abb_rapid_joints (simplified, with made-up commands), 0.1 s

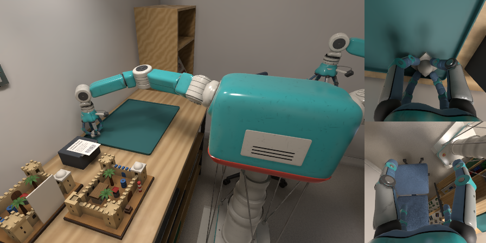R joints 95 75 -60 125 115 -98 -15, 345 -240 260, 0 0 -100, 0 100 0, 126, tips 0 -73 123, 72 0 123, 0 72 123, -72 0 123. L joints 58 76 140 63 86 79 108, 15 815 31, -1 0 -100, -57 -82 1, 30, tips 0 21 123, 23 0 123, 0 -22 124, -23 0 124. Torso joints 370. Base. Camera -661 158 632, 81 22 -54, 27 -96 1
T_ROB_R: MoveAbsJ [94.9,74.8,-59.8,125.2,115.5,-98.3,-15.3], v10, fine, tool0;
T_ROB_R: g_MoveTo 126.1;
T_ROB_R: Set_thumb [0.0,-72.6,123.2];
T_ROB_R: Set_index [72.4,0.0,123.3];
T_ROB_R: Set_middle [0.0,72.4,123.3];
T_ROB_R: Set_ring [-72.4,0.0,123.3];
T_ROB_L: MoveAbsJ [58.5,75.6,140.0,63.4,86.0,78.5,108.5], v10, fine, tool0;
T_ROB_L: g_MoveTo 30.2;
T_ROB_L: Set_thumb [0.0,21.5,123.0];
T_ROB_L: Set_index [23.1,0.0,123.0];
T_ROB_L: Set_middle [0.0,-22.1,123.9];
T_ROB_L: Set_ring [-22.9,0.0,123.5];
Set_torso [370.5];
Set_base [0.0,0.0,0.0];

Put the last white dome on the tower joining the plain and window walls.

T_ROB_R: MoveAbsJ [94.8,74.9,-59.8,125.2,115.5,-98.3,-15.4], v10, fine, tool0;
T_ROB_L: MoveAbsJ [62.2,75.5,135.8,65.7,85.4,80.0,107.5], v200, fine, tool0;
T_ROB_L: g_MoveTo 15.5;
T_ROB_L: Set_thumb [0.0,11.5,119.1];
T_ROB_L: Set_index [8.1,0.0,117.0];
T_ROB_L: Set_middle [0.0,-7.2,116.9];
T_ROB_L: Set_ring [-7.9,0.0,116.5];
Set_base [-0.1,0.0,0.0];
